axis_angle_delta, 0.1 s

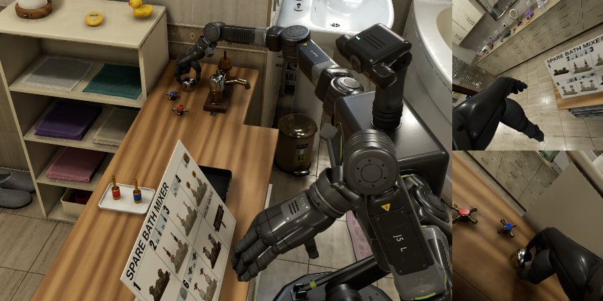R 434 -746 834, 0 0 -100, 98 -18 0, 30, tips 15 13 124, 15 72 126, 7 45 62, -10 43 56, -22 42 50. L 407 392 1215, 0 0 -100, -100 0 0, 96, tips 15 12 123, 21 -106 124, 4 -106 125, -13 -107 122, -28 -104 102. Base. Camera 579 870 1838, -14 -76 -64, -99 16 2

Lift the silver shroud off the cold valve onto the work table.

right position: 0.0 0.0 0.0; gripper: 2.9; thumb: 0.0 -0.1 0.0; index: 0.0 0.1 0.0; middle: 0.0 -0.1 0.1; ring: 0.0 -0.1 0.0; little: 0.0 0.0 0.1
left position: 0.0 0.0 0.0; rotation: -0.61 -0.79 -0.04 0.1
base: 0.0 0.0 0.0
